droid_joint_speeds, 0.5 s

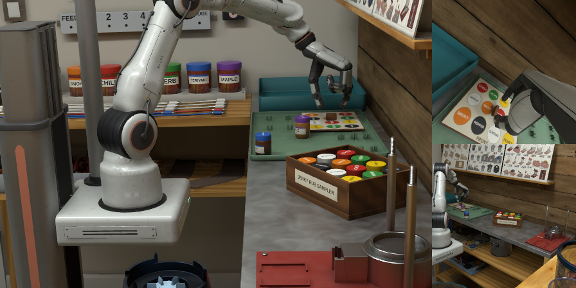R joints -47 24 83 -50 60 46, 593 447 71, 0 -1 -100, 100 1 0, 26, tips 22 33 176, 22 99 178, 9 62 106, -14 57 94, -30 56 85. Torso joints 368. Base. Camera 410 -1591 509, -8 96 -26, 100 7 -4

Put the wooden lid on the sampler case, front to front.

[0.00, 0.02, 0.06, -0.01, -0.08, 0.08, 0.81, 0.000, 0.000, 0.000, 0.000, 0.000, 0.000, 0.000, 0.000, 0.000, 0.000, 0.000, 0.000, 0.000, 0.000, 0.000, 0.000, 0.000, 0.000, 0.000]
